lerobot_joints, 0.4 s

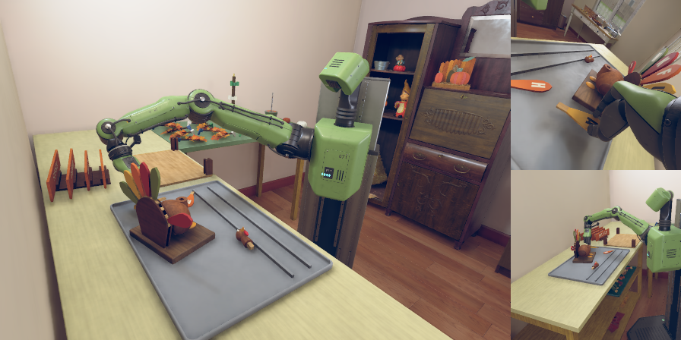R joints -45 123 51 87 65, 461 -508 62, 2 5 -100, 27 96 6, 8, tips 15 31 124, 15 64 125, 6 45 64, -10 43 56. Torso joints 444. Base. Camera 1066 76 495, -87 -33 -37, -38 92 6
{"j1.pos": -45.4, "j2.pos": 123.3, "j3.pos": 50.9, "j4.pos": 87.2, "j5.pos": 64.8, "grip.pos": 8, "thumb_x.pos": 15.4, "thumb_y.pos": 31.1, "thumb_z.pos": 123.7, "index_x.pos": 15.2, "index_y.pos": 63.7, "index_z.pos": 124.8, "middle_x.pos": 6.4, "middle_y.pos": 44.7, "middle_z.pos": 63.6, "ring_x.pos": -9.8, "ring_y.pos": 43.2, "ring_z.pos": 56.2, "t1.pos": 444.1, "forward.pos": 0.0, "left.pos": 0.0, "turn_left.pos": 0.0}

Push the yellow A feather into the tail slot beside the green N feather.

{"j1.pos": -29.4, "j2.pos": 124.5, "j3.pos": 65.7, "j4.pos": 80.4, "j5.pos": 63.5, "grip.pos": 0, "thumb_x.pos": 16.5, "thumb_y.pos": 45.5, "thumb_z.pos": 118.8, "index_x.pos": 17.1, "index_y.pos": 49.8, "index_z.pos": 120.0, "middle_x.pos": 6.4, "middle_y.pos": 44.8, "middle_z.pos": 63.5, "ring_x.pos": -9.8, "ring_y.pos": 43.2, "ring_z.pos": 56.1, "t1.pos": 444.1, "forward.pos": 0.0, "left.pos": 0.0, "turn_left.pos": 0.0}
